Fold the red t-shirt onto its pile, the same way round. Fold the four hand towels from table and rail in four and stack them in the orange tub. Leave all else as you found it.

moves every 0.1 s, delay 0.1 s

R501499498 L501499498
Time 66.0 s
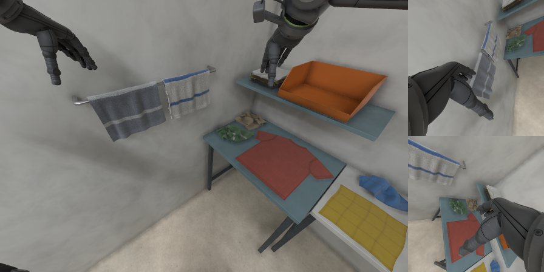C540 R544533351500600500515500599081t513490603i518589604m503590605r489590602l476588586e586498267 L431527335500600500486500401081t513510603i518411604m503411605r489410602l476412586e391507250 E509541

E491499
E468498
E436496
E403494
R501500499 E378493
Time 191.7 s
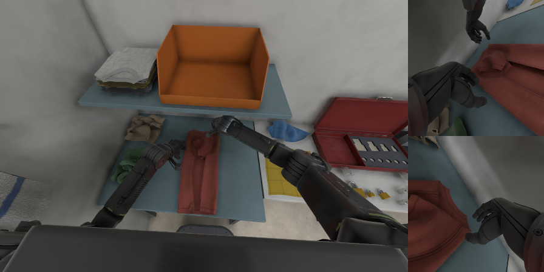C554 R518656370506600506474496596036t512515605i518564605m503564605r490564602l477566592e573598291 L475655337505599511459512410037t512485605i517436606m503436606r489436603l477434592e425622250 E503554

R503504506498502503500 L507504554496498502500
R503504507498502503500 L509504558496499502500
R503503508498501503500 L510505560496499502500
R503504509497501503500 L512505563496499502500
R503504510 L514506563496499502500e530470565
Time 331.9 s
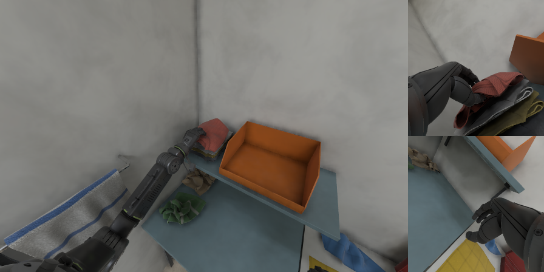C534 R583654277506597525522474594030t512518605i518560605m503560605r489561603l476563592e616590186 L499597386550547572473588461023t513478604i518443605m504443605r489443602l477442592e433622286 E520534

L484495473500497500500t500503500
L488496479
hold
L497499495
hold
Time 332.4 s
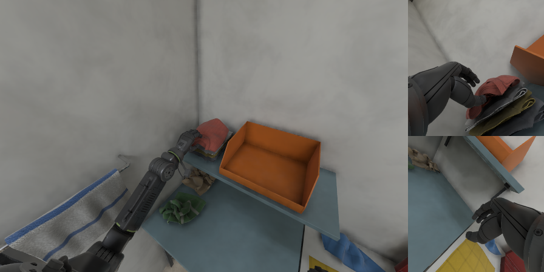C534 R583654277506597525522474594030t512518605i518560605m503560605r489561603l476563592e617590187 L495596379548547574474588460030t513482604i518439605m503439605r489439602l477438592e433625280 E520534

hold
hold
hold
L496497489499499501500
L492494481498497501500
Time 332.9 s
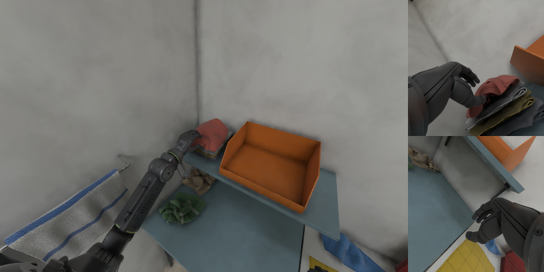C534 R583654277506597525522474594030t512518605i518560605m503560605r489561603l476563592e617590186 L495596378548548574474588460030t513482604i518439605m503439605r489439602l477438592e433625279 E520534

L491491477497496502500
L492488477496496503500e517510484
L495484480494496503500e519507491
L498480482493496504500e520505499
L501475484493497504500e520501507
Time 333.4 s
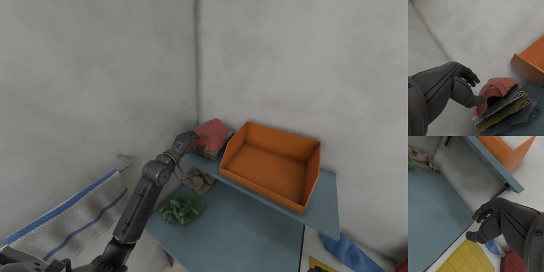C534 R583654277506597525522474594030t512518605i518560605m503560605r489561603l476563592e617590187 L492591370542554573473584453030t513482604i518439605m503439605r489439602l477438592e439629274 E520534

L503472486493497504500e520499514
L503473489494497503500
L503476491495498502500
L502484494
L500491497499499501500
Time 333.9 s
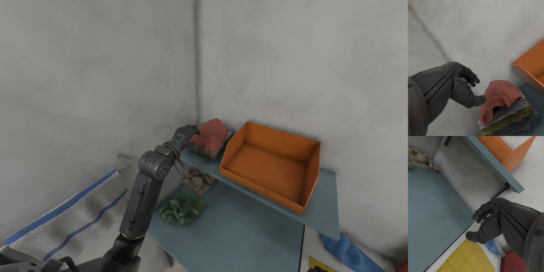C534 R583654277506597525522474594030t512518605i518560605m503560605r489561603l476563592e616590186 L494583366538561570471579446030t513482604i518439605m503439605r489439602l477438592e444628278 E520534

hold
hold
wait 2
Lt504499500i500497501
Lt524487498i501483500m500489503r500496501l500499500
Lt540470488i503461492m500467502r499479501l498491499
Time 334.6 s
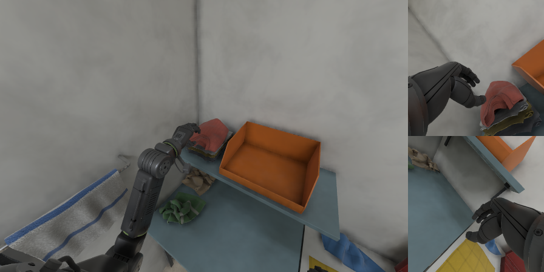C534 R583654277506597525522474594030t512518605i518560605m503560605r489561603l476563592e616590186 L494581366537562570471579446031t515481604i518438606m503439605r489439602l477438592e445628280 E520534

Lt540454474i504452483m500450493r498461495l494480495
Lt519447463i503461480m500448482r496450484l492469487
Lt496455466r497460480l492470482
Lt487472479i501491493l495479485
Lt491488491i501494494m500492492r499490491l498489490
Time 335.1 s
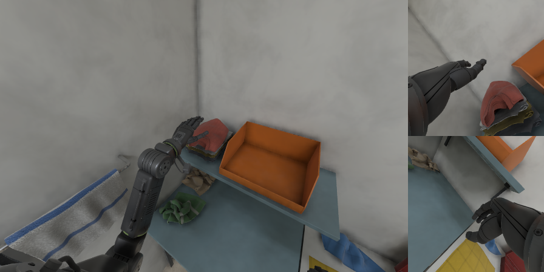C534 R583654277506597525522474594030t512518605i518560605m503560605r489561603l476563592e616590186 L494581366537562570471579446030t558425571i522386587m503380594r486388591l469408582e445628280 E520534

Lt495496498m500495494
L500500502499500500500t498499500i500498497
L501501509496500502500r500499499
L503503519493500503500r500499498
L506507530489500505500
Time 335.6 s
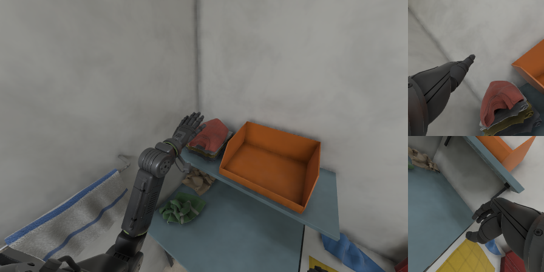C534 R583654277506597525522474594030t512518605i518560605m503560605r489561603l476563592e616590187 L494582368536564568470577444024t547413562i522382584m503372586r485378582l467397572e446626283 E520534

L508509537487500507500t501500500
L510511540486500508500r500499499
L512512539486500507500r500499499
L514513538487500507500t498500500
L513511530490500505500t499500500r500498498
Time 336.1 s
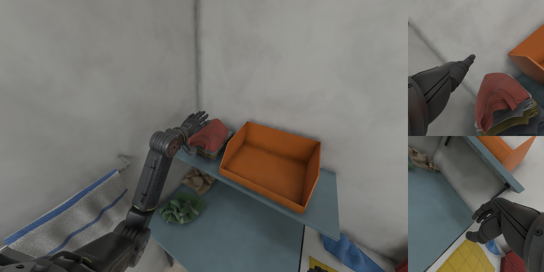C534 R583654277506597525522474594030t512518605i518560605m503560605r489561603l476563592e616590186 L498587382530578555464563431024t548413562i522382584m503372585r485378582l467397572e450618297 E520534

L509507519
L504503508
hold
hold
hold
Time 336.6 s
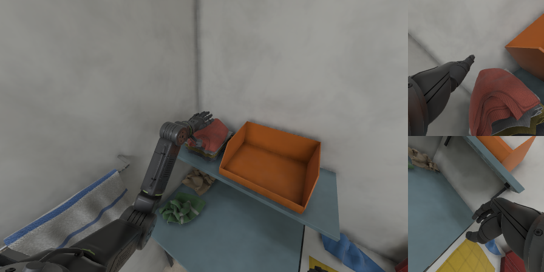C534 R583654277506597525522474594030t512518605i518560605m503560605r489561603l476563592e616590186 L501589388527583550461556427024t547413562i522382584m503372585r485378581l467397572e452615300 E520534

hold
L505505511498500502500
L511512522496499503500
L516517530494499504500
L518520532494500504500
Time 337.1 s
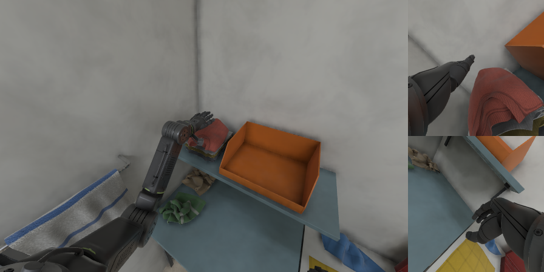C534 R583654277506597525522474594030t512518605i518560605m503560605r489561603l476563592e616590186 L503591392525584548461554425024t547413562i522381584m503372585r485378581l467397572e455612304 E520534

L516518527494500503500e512482517
L513515521496500502500e504483515
L508509512e500488510
L503504506499500501500
hold
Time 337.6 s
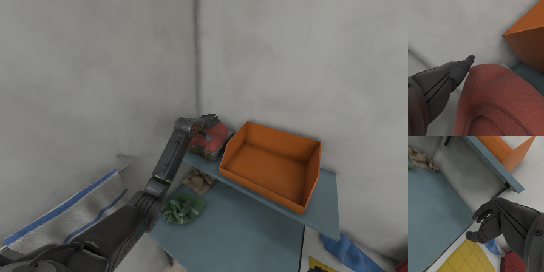C534 R583654277506597525522474594030t512518605i518560605m503560605r489561603l476563592e616590186 L509598401522588542459547422024t547413562i522381584m503372585r485378581l467397572e457606308 E520534

hold
hold
hold
L499501499
L499503499
L499505499
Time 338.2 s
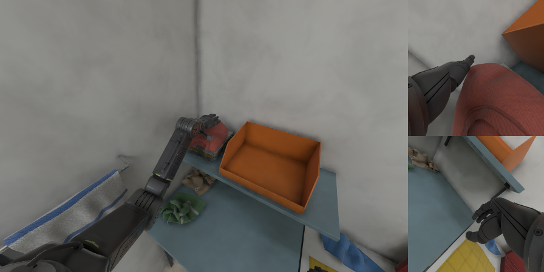C534 R583654277506597525522474594030t512518605i518560605m503560605r489561603l476563592e616590186 L509599402521588542459547422024t547413562i522381584m503372585r485378581l467397572e457606309 E520534

L499507499
L499507499
L499507499
L499507499
L498507499
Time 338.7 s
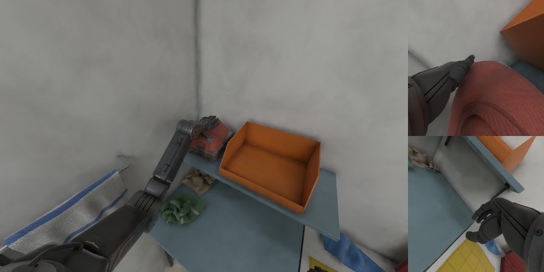C534 R583654277506597525522474594030t512518605i518560605m503560605r489561603l476563592e616590186 L509601402521588542459547422024t547413562i522381583m503372585r485378581l467397572e457607308 E520534

L498507499i501498497
L498507499
L499507499
L499508499
L499507499i500498498
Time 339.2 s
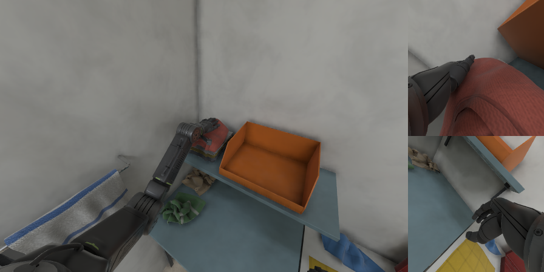C534 R583654277506597525522474594030t512518605i518560605m503560605r489561603l476563592e616590186 L509604402521588542459547422024t547413562i523381583m503372585r485378581l467397572e456608307 E520534

L499507499500500499500
L499507499
L499507499i500498498
L499507499
L499507499
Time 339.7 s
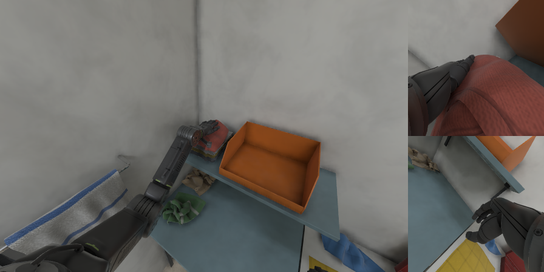C534 R583654277506597525522474594030t512518605i518560605m503560605r489561603l476563592e616590186 L509607402522588541459547422025t547413562i523379581m503372585r485378581l467397572e456609306 E520534

L499507499
L499507498
L499508498
L499508499
L499507499
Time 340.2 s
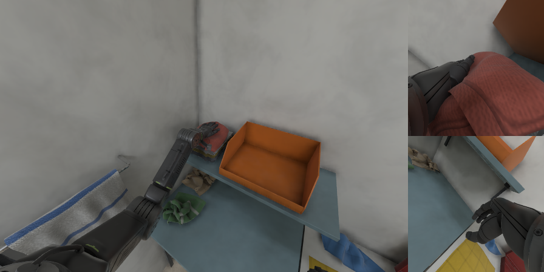C534 R583654277506597525522474594030t512518605i518560605m503560605r489561603l476563592e616590186 L509610402522588542459547422025t547413562i523379581m503372585r485378581l467397572e456611305 E520534

L499507499
L499508499
L499508499
L499508499r500499498
L499508499t500500501
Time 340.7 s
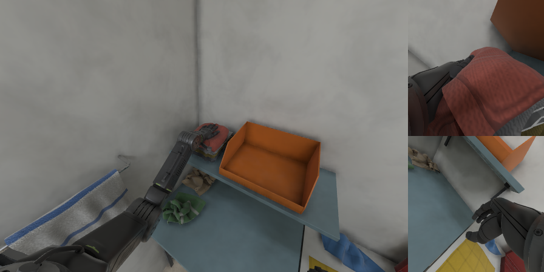C534 R583654277506597525522474594030t512518605i518560605m503560605r489561603l476563592e616590186 L509613402522588542459547422025t547413562i522379581m503371585r485377581l467397572e456611304 E520534

L499509500i500499498r500500498
L499509500
L499498500m501500501r500499497
Lt501500500r500499497
Lr499499496
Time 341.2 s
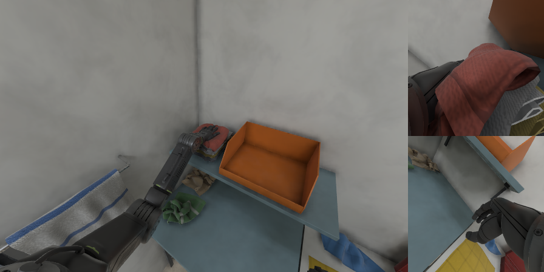C534 R583654277506597525522474594030t512518605i518560605m503560605r489561603l476563592e616590187 L509614402522588542459547422026t547413563i522379581m504371585r485378581l467397572e456612305 E520534

Li501499497r499498495
Lt501501500i501499497m500501501r499498495
Lt499500500i501498495r500500499
Li500497494r500500501
Li500497493r500501503
